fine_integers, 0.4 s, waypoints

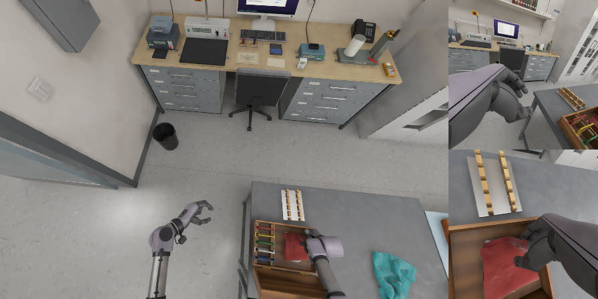R 147 -405 863, -30 40 -87, 52 -69 -50, 30, tips 15 25 125, 22 69 125, 5 70 126, -11 40 66, -27 37 59. L 279 64 1037, -7 -74 -67, -98 17 -9, 29, tips 15 -25 124, 22 -69 125, 5 -68 125, -11 -40 66, -27 -38 60. Base. Camera 220 -2 1865, 41 -1 -91, -3 -100 0
14673,-40529,86304,-25028,-8383,2239,2981,1484,2456,12453,2246,6916,12544,500,6957,12566,-1129,3984,6573,-2697,3724,5930,27927,6372,103731,15343,-18981,7859,2905,1527,-2462,12424,2244,-6892,12521,500,-6842,12503,-1129,-3990,6602,-2713,-3801,5954,0,0,0

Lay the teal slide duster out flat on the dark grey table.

18546,-44727,91586,-26466,-8864,1595,2960,1496,2390,12461,2225,6953,12520,500,6896,12570,-1168,4013,6542,-2652,3733,5938,27935,6367,103726,15343,-18982,7860,2883,1540,-2474,12424,2198,-6926,12476,500,-6857,12509,-1135,-3989,6613,-2720,-3799,5963,0,1,0
